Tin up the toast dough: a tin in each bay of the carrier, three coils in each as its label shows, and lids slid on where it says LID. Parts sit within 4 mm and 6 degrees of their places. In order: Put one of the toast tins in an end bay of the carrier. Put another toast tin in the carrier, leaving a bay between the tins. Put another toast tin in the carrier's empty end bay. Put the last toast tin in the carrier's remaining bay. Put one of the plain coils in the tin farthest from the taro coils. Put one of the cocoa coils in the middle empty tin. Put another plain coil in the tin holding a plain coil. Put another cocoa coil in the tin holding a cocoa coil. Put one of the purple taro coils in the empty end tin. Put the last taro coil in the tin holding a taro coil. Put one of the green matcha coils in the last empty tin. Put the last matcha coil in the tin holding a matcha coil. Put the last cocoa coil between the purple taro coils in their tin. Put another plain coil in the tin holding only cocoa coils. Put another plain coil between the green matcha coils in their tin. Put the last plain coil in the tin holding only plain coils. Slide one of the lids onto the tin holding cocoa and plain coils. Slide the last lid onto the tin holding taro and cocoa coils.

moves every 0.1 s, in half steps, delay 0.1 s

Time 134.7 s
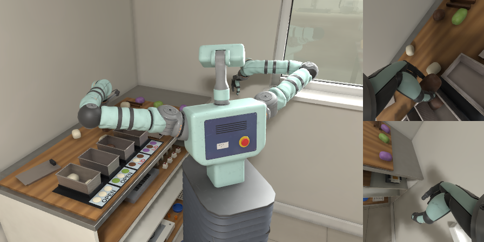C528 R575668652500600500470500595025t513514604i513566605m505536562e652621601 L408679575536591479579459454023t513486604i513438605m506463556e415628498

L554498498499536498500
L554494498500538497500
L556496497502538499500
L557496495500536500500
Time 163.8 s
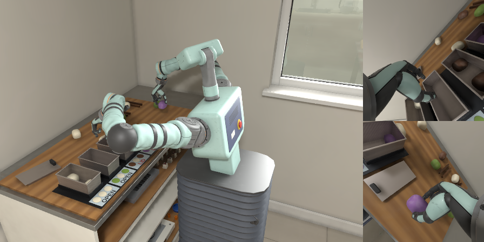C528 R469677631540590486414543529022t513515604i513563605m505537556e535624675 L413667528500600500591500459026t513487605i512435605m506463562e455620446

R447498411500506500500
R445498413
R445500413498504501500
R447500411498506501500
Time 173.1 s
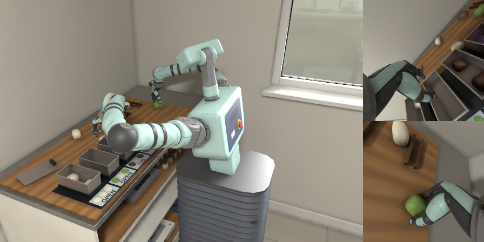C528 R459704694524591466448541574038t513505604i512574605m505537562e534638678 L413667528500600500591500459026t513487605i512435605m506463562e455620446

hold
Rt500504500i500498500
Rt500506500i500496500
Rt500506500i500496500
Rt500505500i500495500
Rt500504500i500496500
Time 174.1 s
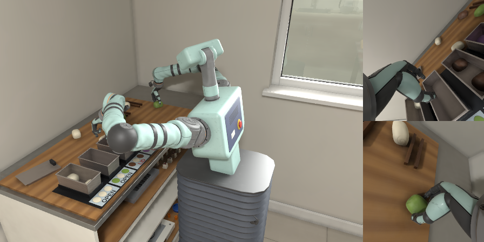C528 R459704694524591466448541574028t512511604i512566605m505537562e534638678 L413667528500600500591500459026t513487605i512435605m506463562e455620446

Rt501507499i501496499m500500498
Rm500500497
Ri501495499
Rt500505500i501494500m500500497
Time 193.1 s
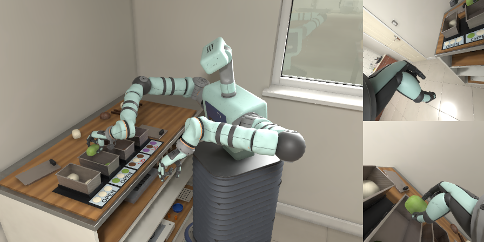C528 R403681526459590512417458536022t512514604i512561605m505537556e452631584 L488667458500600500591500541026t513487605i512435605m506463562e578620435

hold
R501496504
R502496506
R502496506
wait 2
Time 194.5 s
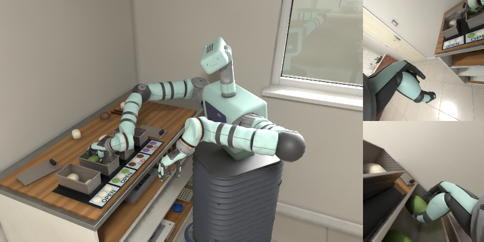C528 R399697528459590512417458536022t512514604i512561605m505537556e451640584 L488667458500600500591500541026t513487605i512435605m506463562e578620435

R492514507
R492510507
R495506507
hold
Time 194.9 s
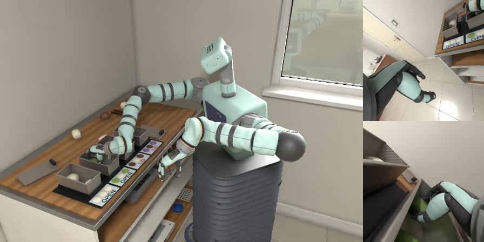C528 R397701529459590512417458536022t512514604i512561605m505537556e451644584 L488667458500600500591500541026t513487605i512435605m506463562e578620435

R503496503
hold
Rt500504500i501496500
Rt500501500i500499500
R501494504500502500500t500499500i500501500
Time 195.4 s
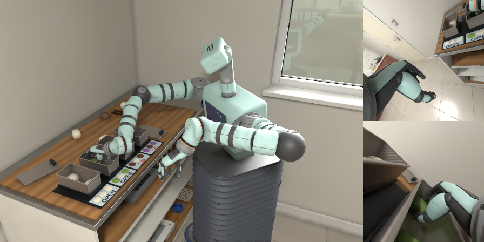C528 R397701529459590512417458536023t512514604i513561605m505537556e451644584 L488667458500600500591500541026t513487605i512435605m506463562e578620435

R501486504t500499500i500501500e503492495
R501476502t500498500i500502500
R507468499
R513460499t501500500i500503500m500499503
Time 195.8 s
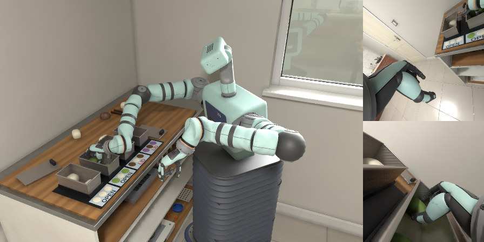C528 R397699529459590512417457537025t512513605i513562605m505537556e451642584 L488667458500600500591500541026t513487605i512435605m506463562e578620435

R520450496t500501500m500499504
R523444493500502500500m500500505
R517448496499504498500t500501500m500500504
R507456505500506497500
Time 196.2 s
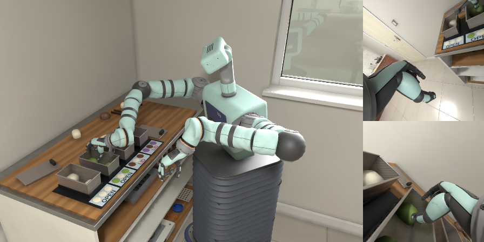C528 R401689528459590512417457537026t513513605i513565605m505536560e452636584 L488667458500600500591500541026t513487605i512435605m506463562e578620435

R500466527499510496500
R495476552498516494500
R490482577496520493500
R485484595496524493500
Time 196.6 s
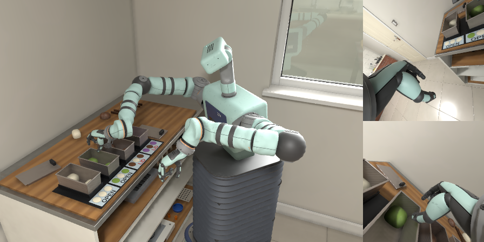C528 R401682533463592514419461544025t513513605i513565605m505536562e451631587 L488667458500600500591500541026t513487605i512435605m506463562e578620435

R484488604495528491500
R485490608495528491500
R487492610495528491500
R485494611495528491500
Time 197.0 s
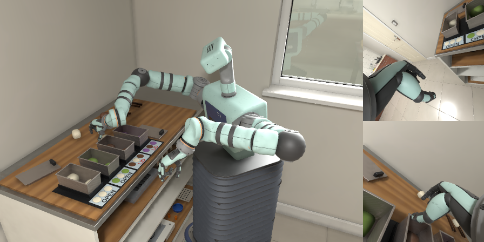C528 R398680554472594517427467560025t513513605i513565605m505536562e449626602 L488667458500600500591500541026t513487605i512435605m506463562e578620435

R484494609495526491500
R484494609495526491500
R484496609493528492500
R485496608493526492500
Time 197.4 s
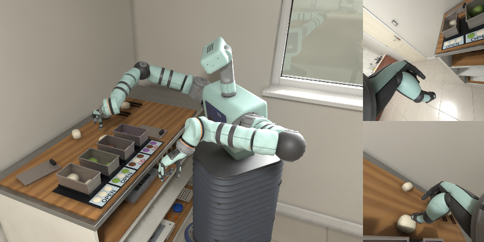C528 R395679578482597517439475575025t513513605i513565605m505537562e450623618 L488667458500600500591500541026t513487605i512435605m506463562e578620435

R485496608495526494500
R487498607493526495500
R487500607492526494500
R485500608492526494500
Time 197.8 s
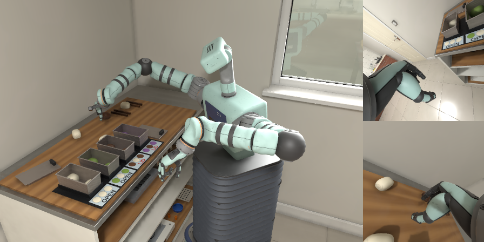C528 R391679602490598515454482587025t513513605i513565605m505537562e453623633 L488667459500600500591500541026t513487605i512435605m506463562e578620435

R487500610492528497500
R487500610492528497500
R487502607492526497500
R488506606492526497500
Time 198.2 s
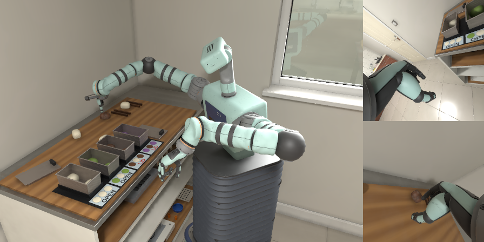C528 R388680626496600509473490596025t513513605i513565605m505537562e456625643 L488667459500600500591500541026t513487605i512435605m506463562e578620435

R487510601492526499500
R489514591492524499500
R492520568494520500500
R496522544497514500500
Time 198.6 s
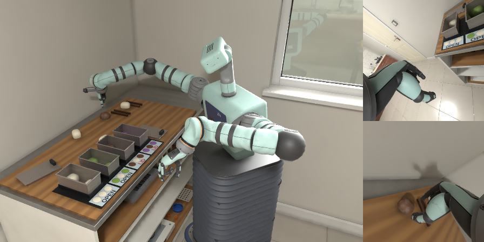C528 R385683648500600502492498600025t513513605i513565605m505537562e458629648 L488667459500600500591500541026t513487605i512435605m506463562e578620435

R500514521498506501500
hold
R504496499500500500500
hold
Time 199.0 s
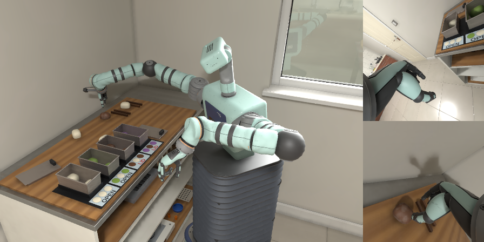C528 R384687654500600500499500600025t513513605i513565605m505537562e457631649 L488667459500600500591500541026t513487605i512435605m506463562e578620435

hold
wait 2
R503496497
hold
R503496497
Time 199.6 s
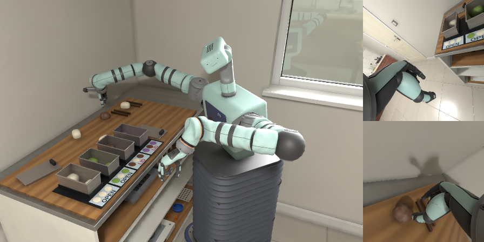C528 R384686654500600500499500600025t513513605i513565605m505537562e457631649 L488667459500600500591500541026t513487605i512435605m506463562e578620435

hold
hold
hold
R503486500t500495500i500506500
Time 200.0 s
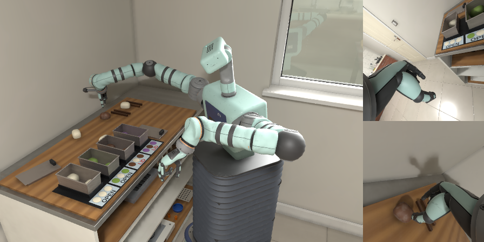C528 R384686654500600500499500600025t513513605i513565605m505537562e457631648 L488667459500600500591500541026t513487605i512435605m506463562e578620435

R503478500t500491500i500509500
hold
hold
R500508497500502500500
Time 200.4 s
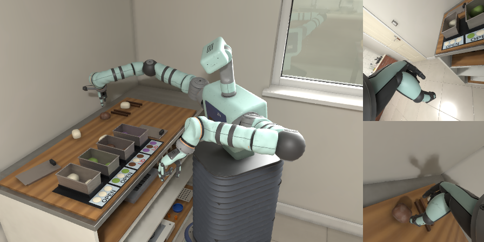C528 R384684654500600500499500600037t512506605i513573605m505537562e457630648 L488667459500600500591500541026t513487605i512435605m506463562e578620435

R499524498
R500542500
R501554502
R501552502
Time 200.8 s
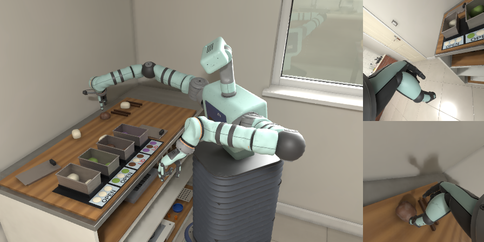C528 R383692654500600500500500600038t513504605i513574605m505537562e456633647 L488667459500600500591500541026t513487605i512435605m506463562e578620435

R503544500
R503536500
R503526500
R504512499
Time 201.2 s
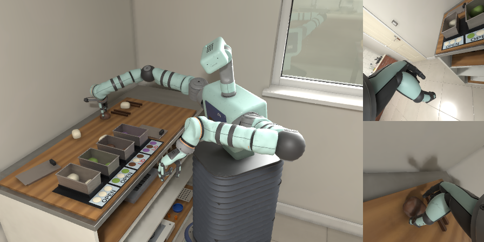C528 R383702654500600500500500600038t513504605i513574605m505537562e455638647 L488667459500600500591500541026t513487605i512435605m506463562e578620435

hold
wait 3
Rt500503500i500497500
Rt500505500i500495500
Ri500495500
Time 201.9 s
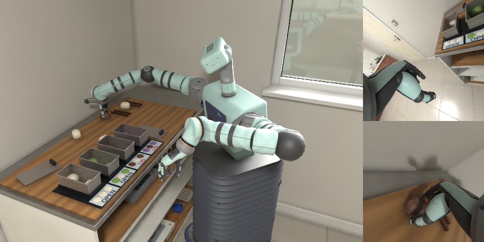C528 R384703654500600500500500600036t513506605i513573605m505537562e454639647 L488667459500600500591500541026t513487605i512435605m506463562e578620435

Rt500504500i500495500
Rt500503500i500495500
Rt500503500i500495500
Rt500504500i500495500
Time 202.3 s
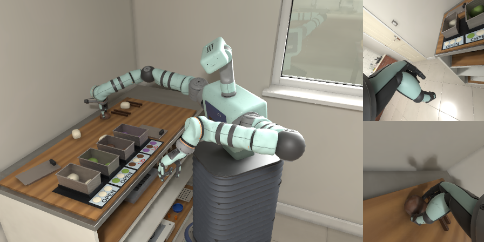C528 R384703654500600500500500600029t513510605i513566605m505537562e454638647 L488667459500600500591500541026t513487605i512435605m506463562e578620435

Rt500504500i500495500
Rt500500499i500498500
Rt500503500i500496500
Rt501505499i501495499m500500498
Rt501507500i501494499m500500497
hold
Rm500500497
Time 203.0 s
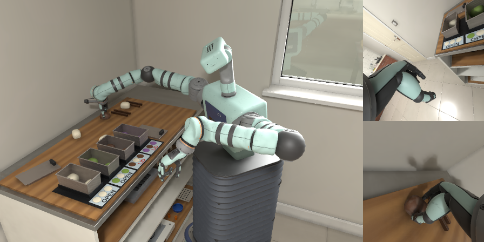C528 R384703654500600500500500600024t513512604i513562605m505537560e454638647 L488667459500600500591500541026t513487605i512435605m506463562e578620435

Rt500506499
Rm500500497
R502490499
R502482499
R503470500
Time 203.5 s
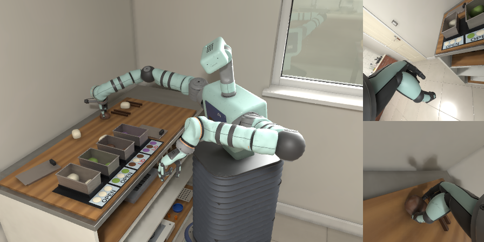C528 R383702654500600500500500600023t513514604i513562605m505537556e454638646 L488667459500600500591500541026t513487605i512435605m506463562e578620435

R504460502
R504444499500494500500i500494499
R506430495500488500500
R517428480500482500500
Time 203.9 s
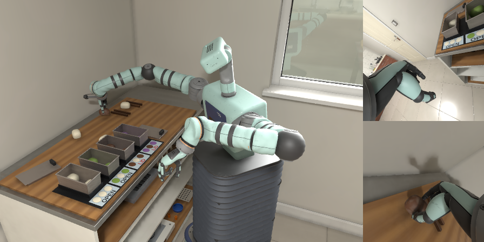C528 R383694654500600500498500600022t513515604i513562605m505537556e456635648 L488667459500600500591500541026t513487605i512435605m506463562e578620435

R530432461500474500500
R542444442500468500500
R553460430500466500500
R557472422500464500500
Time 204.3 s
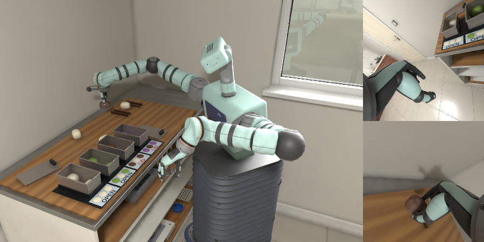C528 R389681646500600500479500598022t513515604i512561605m505537556e462627654 L488667459500600500591500541026t513487605i512435605m506463562e578620435

R558480418500464500500
R561488415499466498500
R561492415500466497500e505482496
R561494415500464497500e501484492
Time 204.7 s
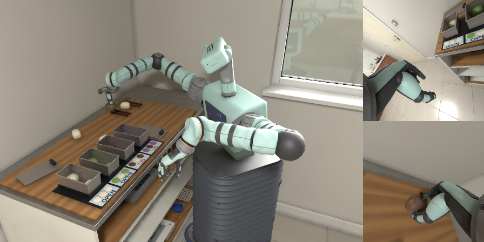C528 R401676628499600500454499589022t513515604i512561605m505537556e467624659 L488667459500600500591500541026t513487605i512435605m506463562e578620435

R563496414499464498500
R563500414499466498500
R563500414499466498500
R561502415499464498500
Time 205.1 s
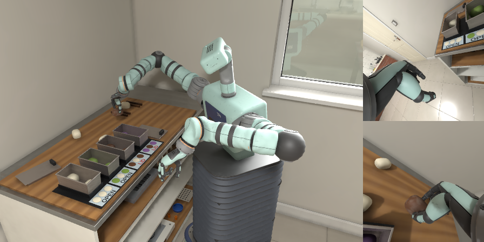C528 R414676609499600501432498573022t513515604i512561605m505537556e466621657 L488667459500600500591500541026t513487605i512435605m506463562e578620435

R561504415499464498500
R557506422497468497500
R550508430500472497500
R538510449500476497500
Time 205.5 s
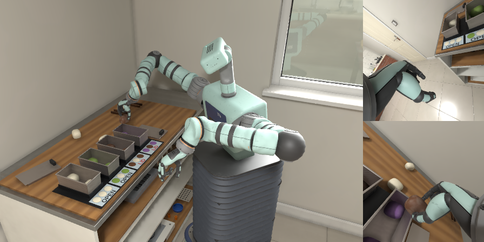C528 R427677591499600500415499553022t513515604i512561605m505537556e463619651 L488667459500600500591500541026t513487605i512435605m506463562e578620435

R525512468499484498500
R514508485497492500500
hold
hold
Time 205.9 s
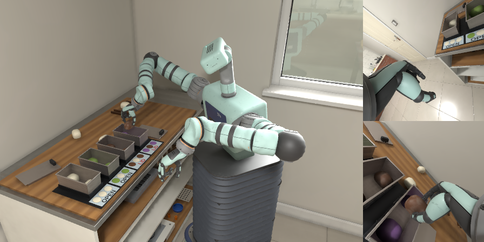C528 R433680583499600500409499541022t513515604i512561605m505537556e460619646 L488667458500600500591500541026t513487605i512435605m506463562e578620435

hold
hold
hold
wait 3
R503512503
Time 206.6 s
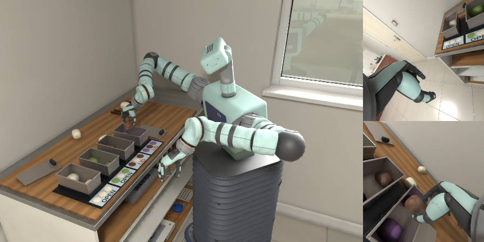C528 R433680583499600500409500541022t513515604i512561605m505537556e460620646 L488667459500600500591500541026t513487605i512435605m506463562e578620435

R505528503502500499500t499505500
R505544503
R501552502500498500500
R501548502
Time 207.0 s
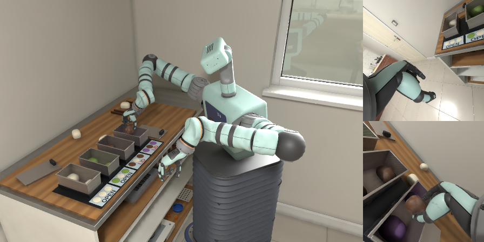C528 R433688583500600501409500541022t512515604i512561605m505537556e458622645 L488667459500600500591500541026t513487605i512435605m506463562e578620435

R503538503
R504528502
R504520502
R501508502
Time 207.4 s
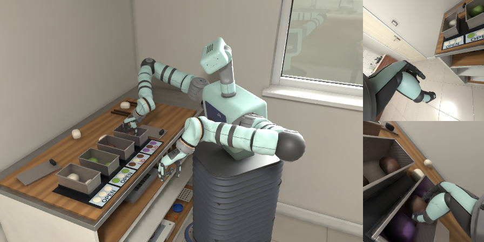C528 R433697583500600500409500541022t512515605i512561605m505537556e456627644 L488667459500600500591500541026t513487605i512435605m506463562e578620435

hold
hold
hold
R503498500t500503500i500497500
Rt500499500i500499500
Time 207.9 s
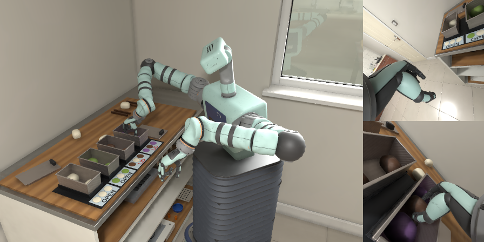C528 R433698583500600500409500541021t512515605i512561605m505537556e455628644 L488667459500600500591500541026t513487605i512435605m506463562e578620435

Ri500501500
Rt500498500i500502500
hold
Rt501500500i500502500m500500502
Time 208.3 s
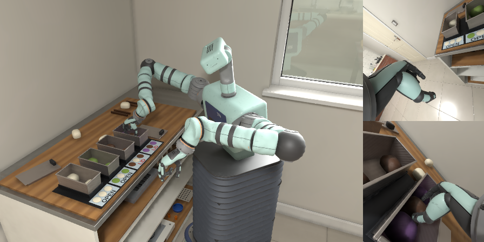C528 R433698583500600500409500541024t512513605i512562605m505537556e455628644 L488667459500600500591500541026t513487605i512435605m506463562e578620435

Rm500500504
Rt501501500m500500505
Rm500500504
hold
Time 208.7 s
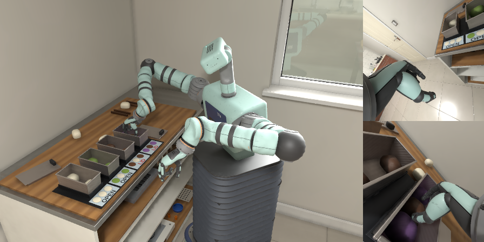C528 R433698583500600500409500541025t512513605i512564605m505536559e455628644 L488667459500600500591500541026t513487605i512435605m506463562e578620435

Ri500501500
R501488502t500503500i500498500m500500501
R501476502t500507499i501493499m500500499
R501460502t500503500i500498500m500500501
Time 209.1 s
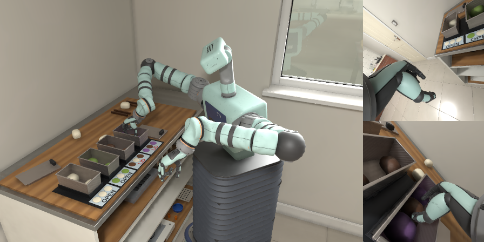C528 R433696583500600500409500541023t513515605i512563605m505536562e456627644 L488667459500600500591500541026t513487605i512435605m506463562e578620435

R501446502501500502500t500499500i500501500
R501446502501500504500t500498500
R500452497502502506500
R493462485504502510500
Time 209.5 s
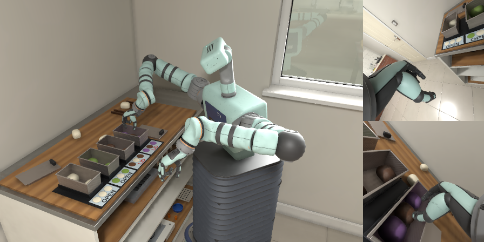C528 R433686583498600501409498541021t513516604i513562605m505536563e458623645 L488667459500600500591500541026t513487605i512435605m506463562e578620435

R482474468504502517500
R471482448507502523500
R461488433509502529500e474480400
R460494423511500531500e498434367
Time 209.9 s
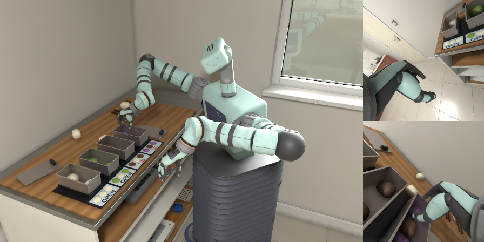C528 R427681574484599506411483542021t513516604i513563605m505536563e455619636 L488667459500600500591500541026t513487605i512435605m506463562e578620435

R460496423511500531500e536392331
R462492438508502527500e562400330
R469488452506502522500e562438361
R481492472503500516500e542474411
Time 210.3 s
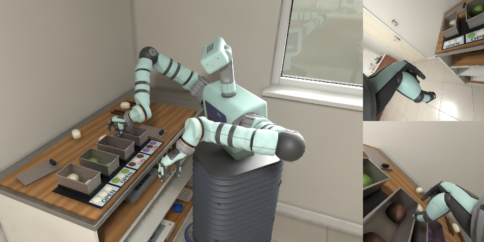C528 R417680559464592513417462541021t513516604i513563605m505536563e461601603 L488667458500600500591500541026t513487605i512435605m506463562e578620435

R491496492e517494461
hold
hold
hold
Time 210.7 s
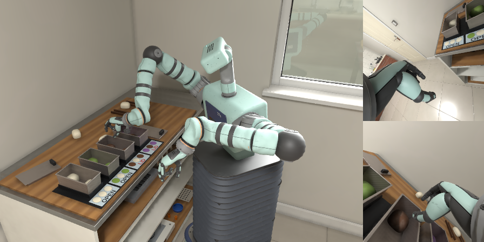C528 R415680557460590514419458541021t513516604i513563605m505536563e467597591 L488667459500600500591500541026t513487605i512435605m506463562e577620435

hold
R497516503503500497500t500497500i500503500e482524500
R491536505505502493500t500495500i500505500e467542502
R485548507503504492500e468546496
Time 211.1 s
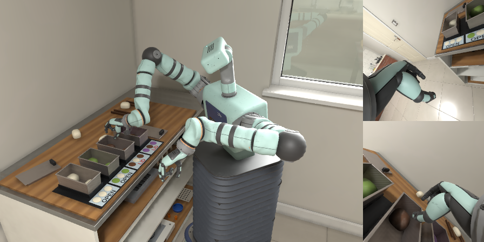C528 R415683557461591516418458540023t513515604i513564605m505536563e465599592 L489667458500600500591500541026t513487605i512435605m506463562e578620435

R485550507505504493500e469548498
R490542506505504493500e469550503
R491534505e476542503
R492526507502500499500
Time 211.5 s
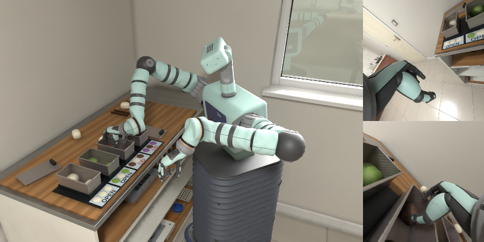C528 R412693558467592520418461541028t513511604i512568605m505536563e458609592 L488667458500600500591500541026t513487605i512435605m506463562e578620435

R495522507
R498518504
R498516504
R498516504
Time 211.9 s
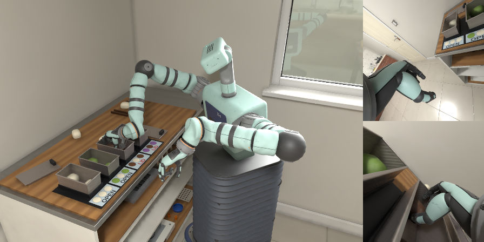C528 R411699558467592521417461541028t513511604i513567605m505536563e456614591 L489667458500600500591500541026t513487605i512435605m506463562e578620435

R500514503e488522505
hold
Ri500503500
Ri500503501
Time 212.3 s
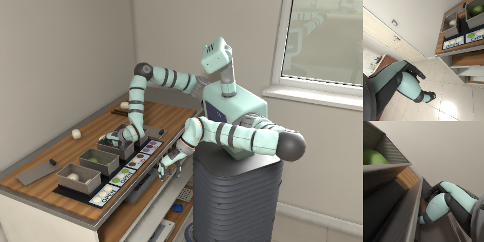C528 R411701558467592521417461541027t513511604i513566605m505536563e455617591 L488667458500600500591500541026t513487605i512435605m506463562e578620435

Ri500504501
Rt500503500i500498500
Rt500505500i500494500
Rt500505500
R500498503t500503500i500497500
Rt501506500i501495499m500500498
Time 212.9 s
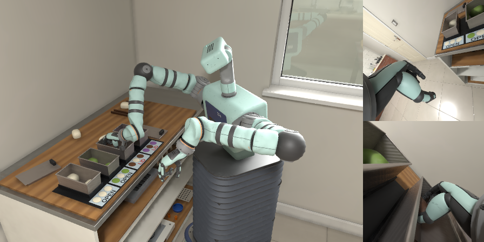C528 R411701558467592521417461541025t513512604i512564606m505536563e455617591 L488667458500600500591500541026t513487605i512435605m506463562e578620435

Rm500500497
Rt500507499i500494499
Ri500494499m500500497
hold
